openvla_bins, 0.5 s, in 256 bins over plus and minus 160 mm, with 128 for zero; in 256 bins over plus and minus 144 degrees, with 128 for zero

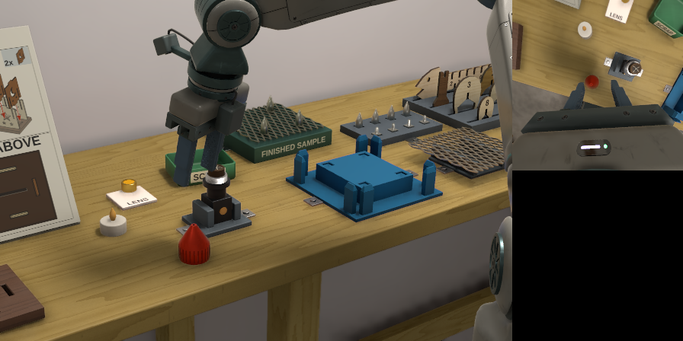R -80 -3 1136, -20 83 52, 55 -34 76, 50. Camera 576, 1 -92 -40

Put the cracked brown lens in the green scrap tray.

146 103 180 135 131 141 106
